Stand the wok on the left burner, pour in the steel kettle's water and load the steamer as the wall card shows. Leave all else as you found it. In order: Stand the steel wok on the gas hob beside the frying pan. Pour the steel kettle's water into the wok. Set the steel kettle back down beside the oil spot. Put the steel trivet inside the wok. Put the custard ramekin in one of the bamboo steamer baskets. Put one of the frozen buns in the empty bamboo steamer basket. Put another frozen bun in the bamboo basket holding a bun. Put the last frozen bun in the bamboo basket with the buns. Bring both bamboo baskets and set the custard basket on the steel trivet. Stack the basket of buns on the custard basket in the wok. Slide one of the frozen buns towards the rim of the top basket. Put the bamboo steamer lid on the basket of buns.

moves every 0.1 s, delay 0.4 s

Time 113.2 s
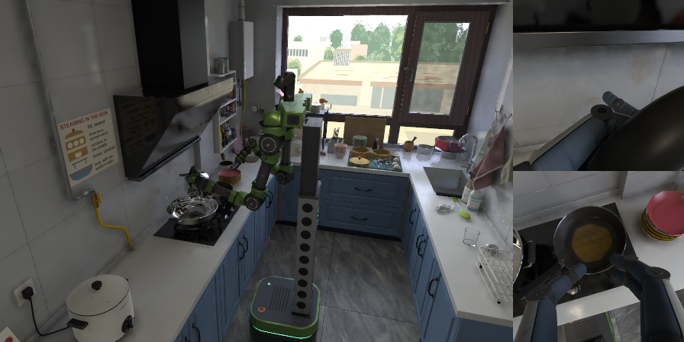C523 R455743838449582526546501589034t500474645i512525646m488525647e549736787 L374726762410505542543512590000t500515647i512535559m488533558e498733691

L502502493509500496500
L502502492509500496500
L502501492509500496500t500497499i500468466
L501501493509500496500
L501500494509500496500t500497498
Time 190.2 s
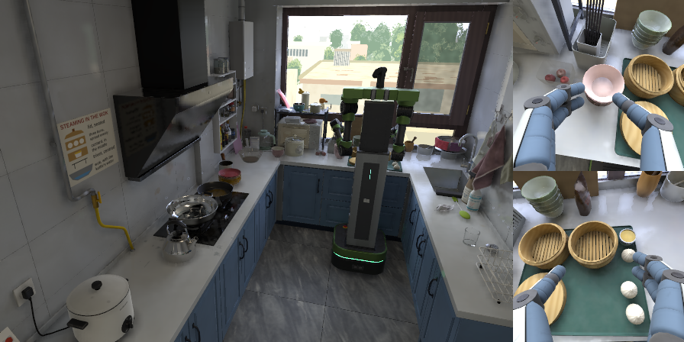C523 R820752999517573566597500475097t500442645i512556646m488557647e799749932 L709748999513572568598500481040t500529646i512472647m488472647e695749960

R510505508497507502500i500498500m500498500
R518509516495512504500t500508501i500493501m500494501
R523513522494516505500t500502500i500498500m500498500
R528516527493519506500t500508500i500493500m500493500
R530518529492521506500t500499500i500500499m500499500
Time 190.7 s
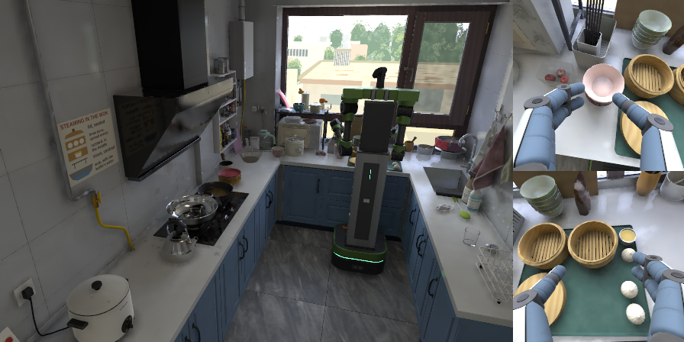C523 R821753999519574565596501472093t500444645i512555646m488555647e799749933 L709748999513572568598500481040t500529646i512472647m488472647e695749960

R532520530491522507500t500498500i500501500
R533522530491522507500m500502500
R534525531492522507500 L499500499
R535528532492522506500
R536532534492522506500
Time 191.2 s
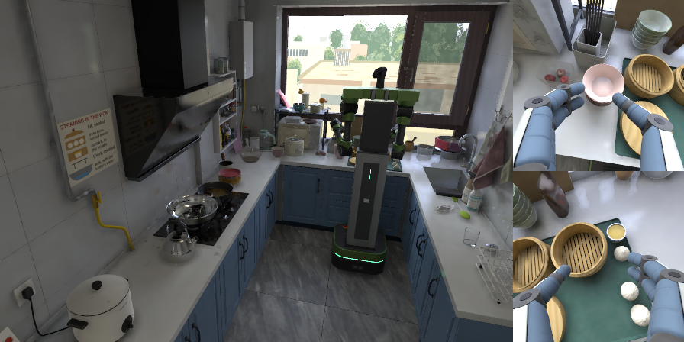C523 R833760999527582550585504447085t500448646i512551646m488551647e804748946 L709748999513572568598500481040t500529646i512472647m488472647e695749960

R537534534492522506500
R536536534492521507500
R535536532492520506500
R529531527494516505500
R522523520496512503500
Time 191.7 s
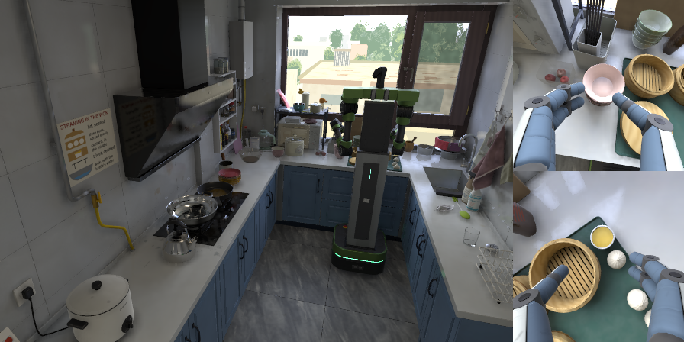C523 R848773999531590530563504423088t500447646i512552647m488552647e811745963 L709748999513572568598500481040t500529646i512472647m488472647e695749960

R513513511498507502500
hold
hold
hold
hold
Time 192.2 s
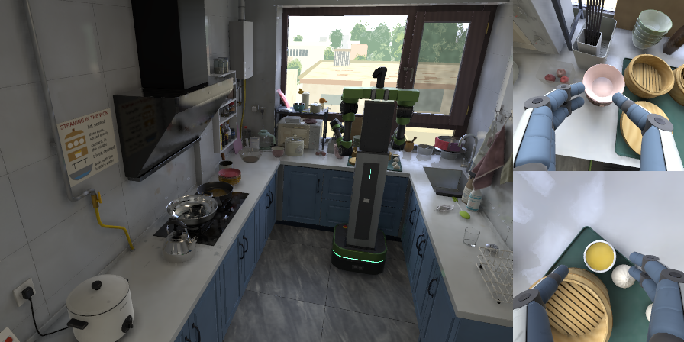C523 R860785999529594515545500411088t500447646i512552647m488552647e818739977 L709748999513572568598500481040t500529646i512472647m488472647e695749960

hold
hold
hold
R499500499
hold
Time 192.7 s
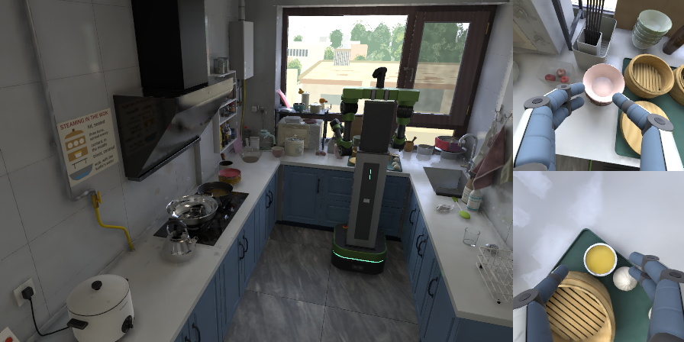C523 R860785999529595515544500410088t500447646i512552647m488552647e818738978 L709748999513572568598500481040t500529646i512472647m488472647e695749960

hold
R501509500
R504518501
R505529501
R505535501
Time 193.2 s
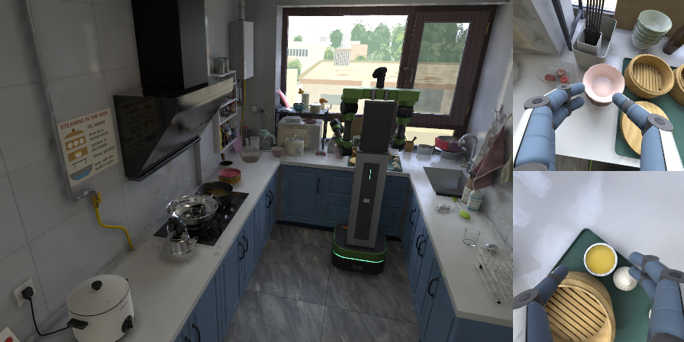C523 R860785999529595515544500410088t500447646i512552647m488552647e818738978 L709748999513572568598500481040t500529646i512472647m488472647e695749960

R503536500
R502533499500500500500
R500529499
R500524499
R500516499
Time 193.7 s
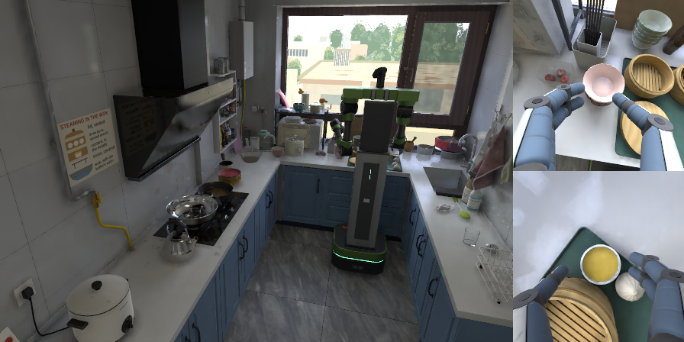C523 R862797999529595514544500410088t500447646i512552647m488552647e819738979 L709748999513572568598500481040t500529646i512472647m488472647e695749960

hold
hold
hold
hold
R499499499t500507500i500492500m500492500
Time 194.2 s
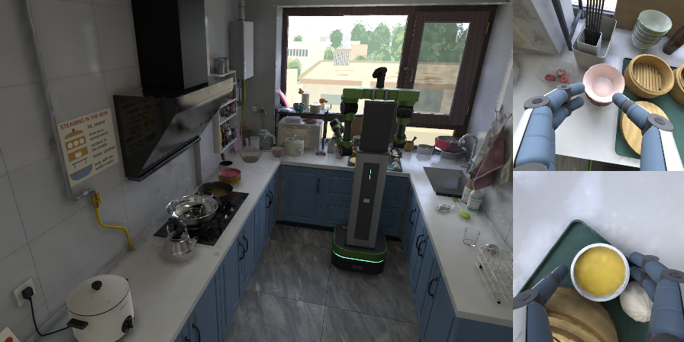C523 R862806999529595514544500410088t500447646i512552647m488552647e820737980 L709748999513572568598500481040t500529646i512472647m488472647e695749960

Rt500511500i500488500m500489500
Rt500511500i500488500m500489500
Rt500500499i500499500m500499500
Rt500504500i500496500m500496500
Rt500510499i500492499m500492499
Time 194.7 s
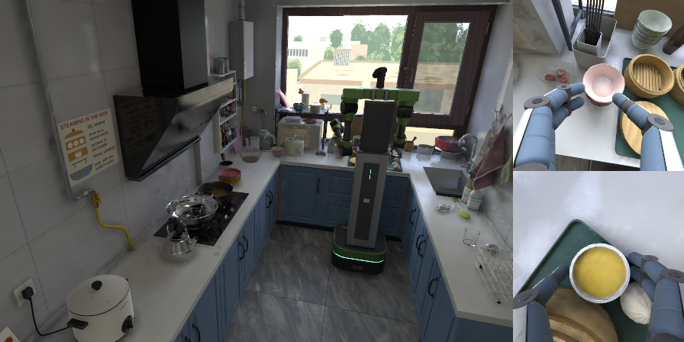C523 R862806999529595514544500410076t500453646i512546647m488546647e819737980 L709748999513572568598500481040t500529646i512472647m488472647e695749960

Rt500516498i500488499m500488499
hold
Rt500513498i500488499m500488499
Rt500511499i500489499m500489499
R500494499t500510499i500490499m500490499
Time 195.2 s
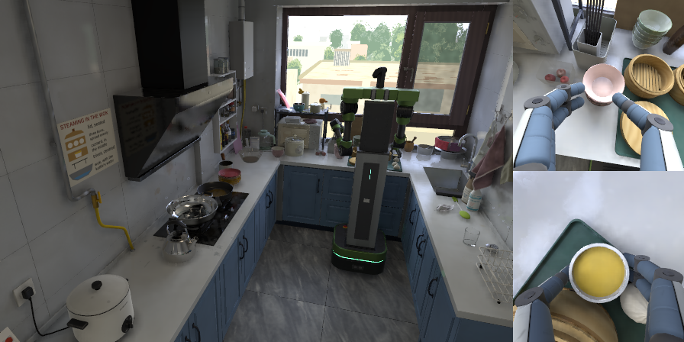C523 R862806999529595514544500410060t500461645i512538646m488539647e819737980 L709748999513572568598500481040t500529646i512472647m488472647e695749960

R500486499t500509499i500492499m500492499
R500472499t500509499i500493499
R500458499t500508499m500493499
R497446500
R494438500
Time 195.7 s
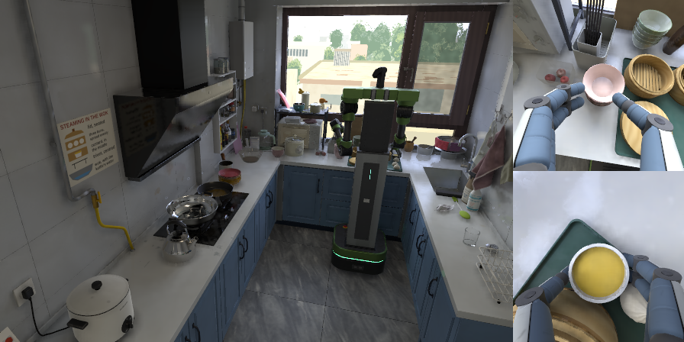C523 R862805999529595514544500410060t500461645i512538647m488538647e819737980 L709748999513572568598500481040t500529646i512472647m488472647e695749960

R481443503500498500500
R464457506500495500500
R448474510499493500500
R438487512499492500500
R434494514500491500500
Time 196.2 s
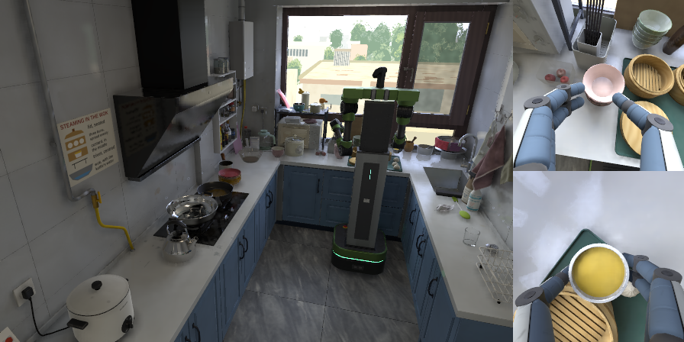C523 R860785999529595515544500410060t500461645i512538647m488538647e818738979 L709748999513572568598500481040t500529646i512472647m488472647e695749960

R432498514500491500500
R433499513500491500500
R433499513500491500500
R433498513500491500500
R433498513501491500500
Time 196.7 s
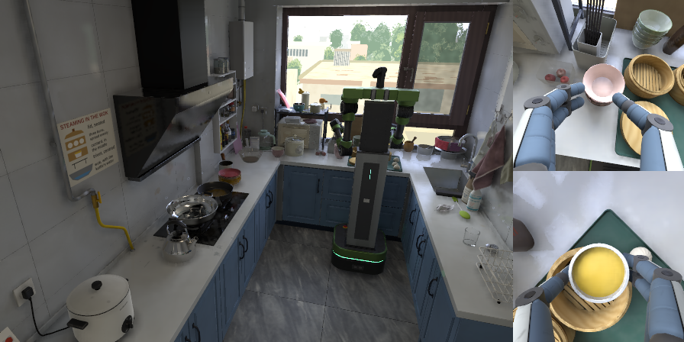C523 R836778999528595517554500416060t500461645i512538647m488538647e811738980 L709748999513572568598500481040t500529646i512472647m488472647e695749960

R433498513501490501500
R433499513500490501500
R433498514500491501500
R433499513500491500500
R436502513500491500500
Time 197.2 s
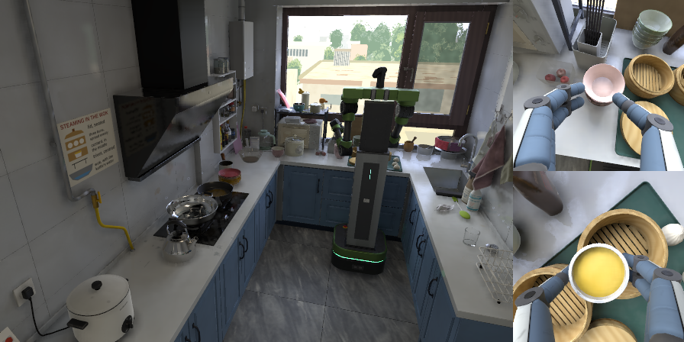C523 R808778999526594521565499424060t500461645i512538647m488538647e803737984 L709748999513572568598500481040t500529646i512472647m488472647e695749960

R442510511500492500500
R455517508500494501500
R473522504501496501500
R488520501
hold
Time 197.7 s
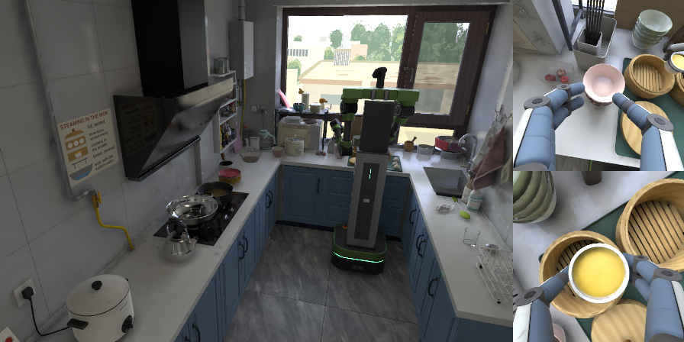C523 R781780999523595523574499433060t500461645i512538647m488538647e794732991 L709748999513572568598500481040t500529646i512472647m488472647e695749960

R499505499
R500500499
hold
hold
hold
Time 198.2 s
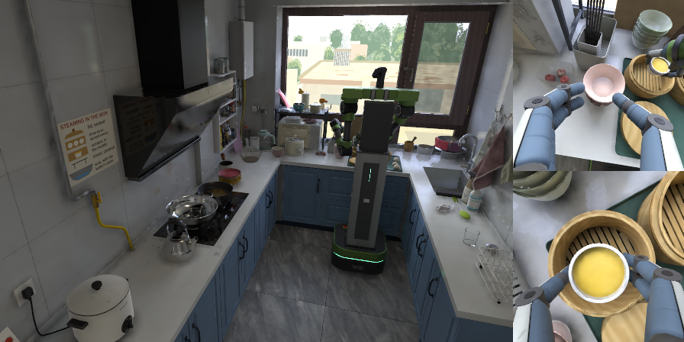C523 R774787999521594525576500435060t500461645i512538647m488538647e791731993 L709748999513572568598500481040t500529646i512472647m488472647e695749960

hold
R502498498
hold
hold
hold
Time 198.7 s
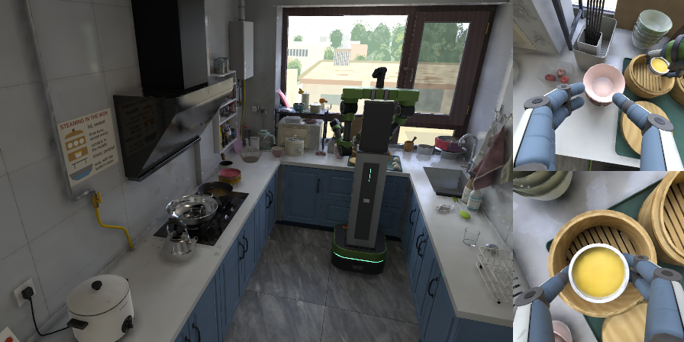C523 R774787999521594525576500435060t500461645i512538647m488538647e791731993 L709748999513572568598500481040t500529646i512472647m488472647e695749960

hold
R501506498
R501515498
R501526497
R501532498
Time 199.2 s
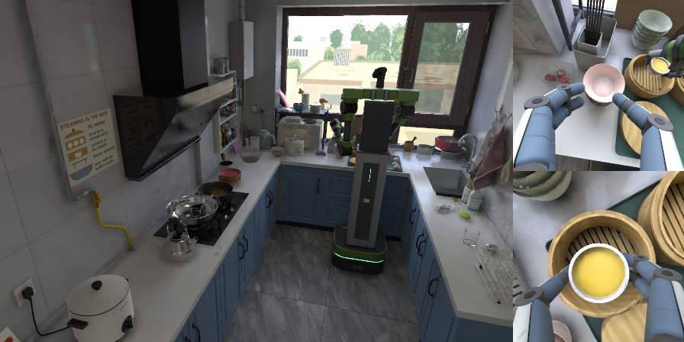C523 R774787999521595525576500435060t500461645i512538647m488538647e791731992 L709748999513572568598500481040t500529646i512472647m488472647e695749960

R501531498
R501527498
R501520498
R501514498
R501507498
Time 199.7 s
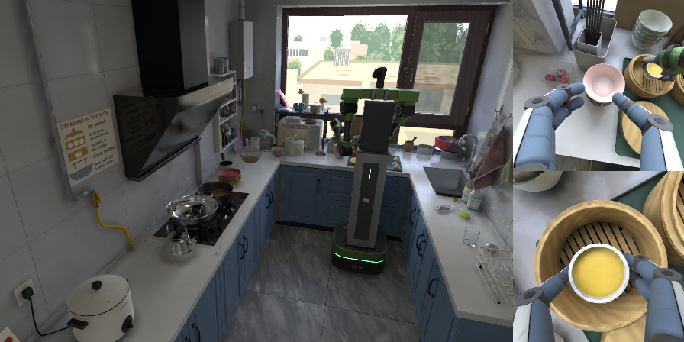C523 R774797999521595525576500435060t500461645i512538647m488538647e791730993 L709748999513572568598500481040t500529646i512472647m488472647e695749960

hold
hold
hold
R500500499t500506500i500495500m500495500
Rt500502500i500498500m500498500
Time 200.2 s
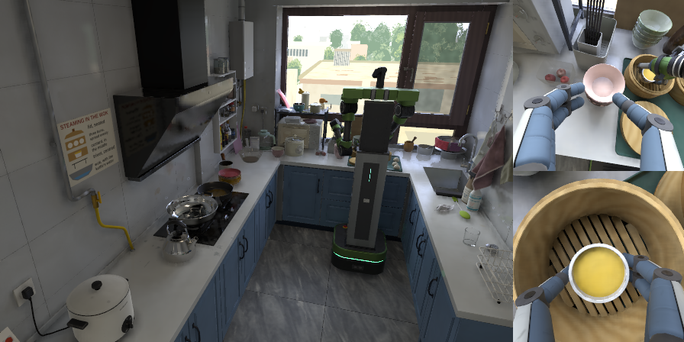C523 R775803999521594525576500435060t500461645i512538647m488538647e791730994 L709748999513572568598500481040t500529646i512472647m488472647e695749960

Rt500499500i500501500m500501500
Rt500498500i500502500m500502500
Rt500497500i500504500m500504500
Rt500496500i500505500m500505500
Rt500491500i500510500m500510500
